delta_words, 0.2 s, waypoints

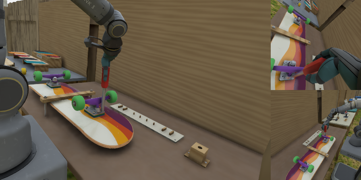R -101 141 616, 0 100 -1, -18 1 98, 38, tips 13 14 104, 18 64 105, 4 65 106. Base. Camera 377, 4 28 96, 99 -14 0

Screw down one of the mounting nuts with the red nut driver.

R right 1 down 1 tipaway 1 ccw 37 open 1t500500500i500500500m500500500 B500500500
